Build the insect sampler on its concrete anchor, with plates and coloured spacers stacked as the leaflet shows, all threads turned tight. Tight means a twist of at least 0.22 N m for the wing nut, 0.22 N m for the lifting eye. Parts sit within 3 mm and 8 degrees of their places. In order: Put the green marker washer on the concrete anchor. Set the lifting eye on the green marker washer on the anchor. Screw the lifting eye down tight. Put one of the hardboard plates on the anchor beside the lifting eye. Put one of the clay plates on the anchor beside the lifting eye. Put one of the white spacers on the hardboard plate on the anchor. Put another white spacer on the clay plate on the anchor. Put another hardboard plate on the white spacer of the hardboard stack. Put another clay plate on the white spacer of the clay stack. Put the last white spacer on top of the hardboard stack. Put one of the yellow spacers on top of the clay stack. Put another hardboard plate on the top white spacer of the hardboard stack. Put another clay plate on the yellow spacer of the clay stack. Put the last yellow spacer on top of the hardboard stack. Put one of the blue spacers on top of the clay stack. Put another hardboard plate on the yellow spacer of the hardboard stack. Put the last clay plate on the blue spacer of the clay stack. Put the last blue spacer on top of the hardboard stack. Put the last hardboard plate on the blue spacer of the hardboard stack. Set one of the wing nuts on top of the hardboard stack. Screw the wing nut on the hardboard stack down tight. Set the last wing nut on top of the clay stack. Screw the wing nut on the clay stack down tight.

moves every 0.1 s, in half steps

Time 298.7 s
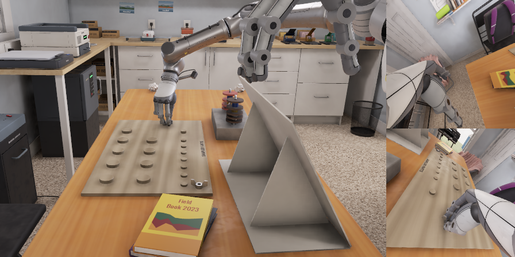C520 R477609565500600501469501405009t516535635i526560636m507561636r489544569e557517580 L531518348500600500596500529104t509510633i525388635m506387635r489387631e619513312

Rt501511497i498495498m499496498r500500497
hold
Rt501511497r500500497
R503500497
R503490497t501512497r500501497
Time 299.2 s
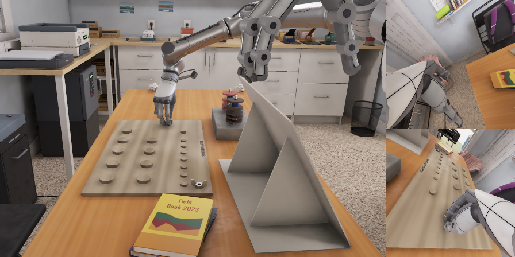C520 R477609565500600501469500405009t516535635i526560636m506561635r489544564e557517580 L531518348500600500596500529104t509510633i525388635m506387635r489387631e619513312

R503474497
R506446497e505462509
R513424496t501510497i499494498r500501499
R533410489500498500500t501510497
R554406482t501510497r500501499
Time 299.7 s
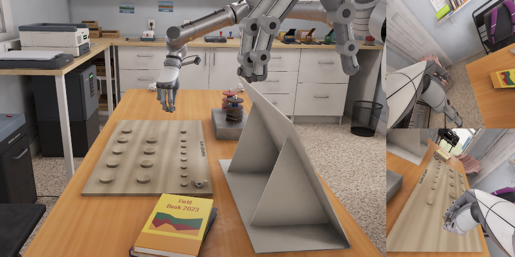C520 R482593564500600501469501405008t516536635i526560636m506561635r489545562e562506585 L531518348500600500596500529104t509510633i525388635m506387635r489387631e619513312

R566406477499496499500t500510497
R570408476t500510497
R576414473499496499500t500510497
R580420472499496499500t500510498
R589432470499494499500t500510498
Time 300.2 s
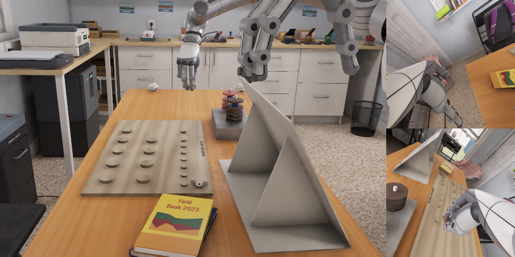C520 R501571557499600501472501404008t516536635i526560636m506561635r489546562e581487596 L531518348500600500596500529104t509510633i525388635m506387635r489387631e619513312

R596444466t500510498
R603460462499494499500t500510497
R606476462499494499500t500510497
R602490466499494499500t500510497
R593496468t500510497
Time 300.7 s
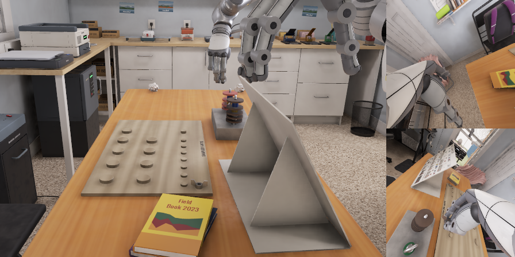C520 R527564549499600501477501403008t516536635i526560636m506561635r489546562e601476600 L531518348500600500596500529104t509510633i525388635m506387635r489387631e619513312

R570500476497496497500t500510497
R546500485t500510497
R523500492t500510497
Rt500510498
Rt500510498
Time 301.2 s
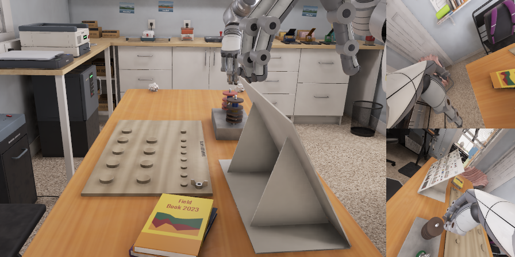C520 R535565546500600500478500402008t516536635i526560636m506561635r489546562e608472600 L531518348500600500596500529104t509510633i525388635m506387635r489387631e619513312

R501498499t499510497
Rt499510497
Rt499510497i498493498
Rt499510497
Rt499510497
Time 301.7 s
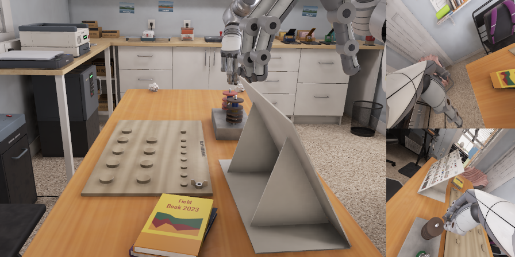C520 R535565546500600500478500402008t516536635i526560636m506561635r489546562e608472600 L531518348500600500596500529104t509510633i525388635m506387635r489387631e619513312

Rt499510497
Rt499510497
Rt499510497
Rt499510497
Rt499510497
R503500500t499510497
Rt499510497
Rt499510497
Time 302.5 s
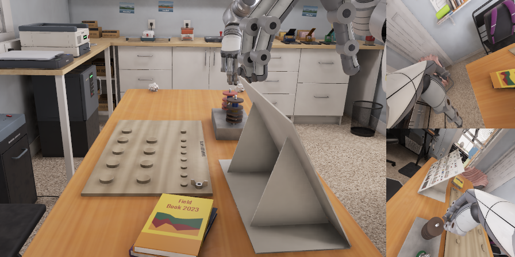C520 R535565546500600500478500402008t516536635i526560636m506561635r489546562e608472600 L531518348500600500596500529104t509510633i525388635m506387635r489387631e619513312

Rt499510498
Rt499510498
R506504500t499510497
R513516499t499511497
R517524501t499511497
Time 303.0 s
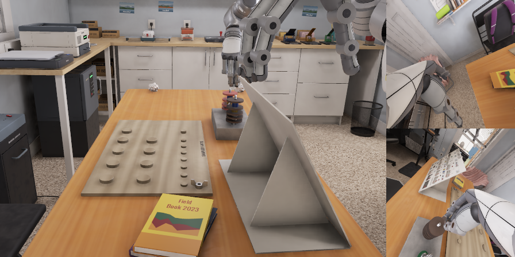C520 R536567546500600500478500402008t516536635i526560636m506561635r489546562e608472600 L531518348500600500596500529104t509510633i525388635m506387635r489387631e619513312

R514524501t499510497
R508522500t499510497
R504522499t499510497
R504518499t499511497
R503512500501500501500t499511497
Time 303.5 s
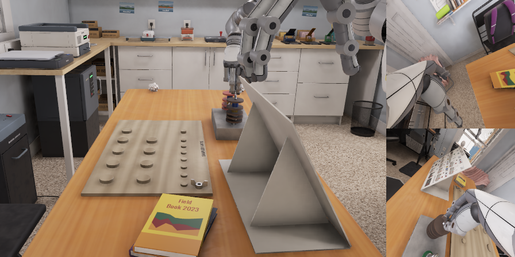C520 R538573546500600500478500402008t516536635i526560636m506561635r489546562e606473600 L531518348500600500596500529104t509510633i525388635m506387635r489387631e619513312

R503508500t499510497
R501506499t499510497
R501504499t499511498
Rt499511498
Rt499512497
